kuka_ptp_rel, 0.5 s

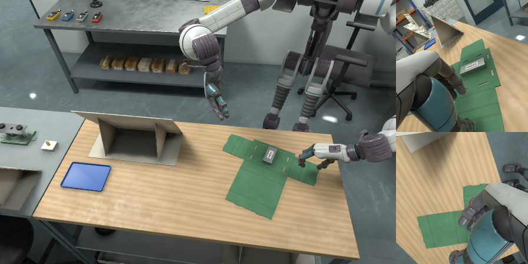R joints 62 49 -37 106 -99 89 -5, 715 -200 285, 53 73 -43, -38 -25 -89, 50, tips 21 23 153, 30 93 155, 6 93 154. L joints 59 55 -62 98 105 -50 -54, 626 178 65, 2 -21 -98, -24 95 -21, 50, tips 21 -23 154, 29 -93 155, 6 -93 154. Torso joints 546. Base. Camera 1416 72 1042, -57 -32 -76, -46 89 -3

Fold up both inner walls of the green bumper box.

R: PTP_REL {A1 -2.43, A2 -0.97, A3 0.97, A4 -1.59, A5 2.06, A6 -0.90, A7 15.83}
L: PTP_REL {A1 0.18, A2 -1.20, A3 2.50, A4 -5.79, A5 6.84, A6 -11.00, A7 -16.25}
